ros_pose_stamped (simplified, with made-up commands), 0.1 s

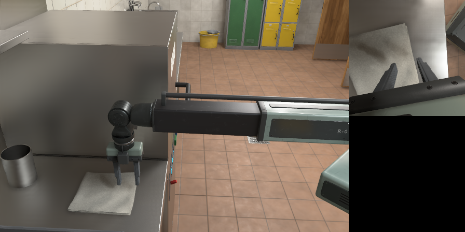R 627 549 952, -1 -2 -100, -69 -72 2, 50. Camera -103 1003 1654, 65 -59 -47, -67 -74 1
pose: {position: {x: 0.6275, y: 0.5488, z: 0.9516}, orientation: {x: 0.927, y: -0.374, z: -0.003, w: 0.012}}
gripper: {position: 0.0500}

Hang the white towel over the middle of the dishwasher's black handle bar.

pose: {position: {x: 0.6276, y: 0.5490, z: 0.9270}, orientation: {x: 0.927, y: -0.374, z: -0.003, w: 0.013}}
